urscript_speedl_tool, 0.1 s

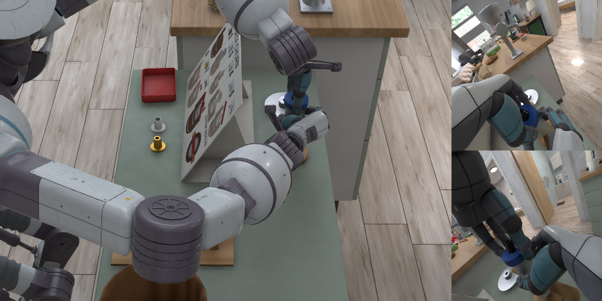R 181 1114 1271, -23 49 84, 96 -1 27, 41, tips 23 26 153, 30 87 154, 6 88 154. L 181 1058 1276, 1 100 -1, -11 -1 -99, 49, tips 23 -20 153, 31 -90 155, 5 -90 154. Base. Camera 2013, 0 70 72, 100 0 0

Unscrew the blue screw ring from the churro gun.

speedl(in_tool([0.000, 0.000, 0.000, 0.00, 0.00, 0.00]), a=5) # right
rq_move(198) # right
set_thumb([0.000, 0.000, 0.000]) # right
set_index([0.000, 0.000, 0.000]) # right
set_middle([0.000, 0.000, 0.000]) # right
speedl(in_tool([-0.001, -0.012, -0.001, 0.05, 0.02, -1.76]), a=5) # left
rq_move(181) # left
set_thumb([0.000, 0.000, 0.000]) # left
set_index([0.000, 0.000, 0.000]) # left
set_middle([0.000, 0.000, 0.000]) # left
set_base([0.000, 0.000, 0.00])
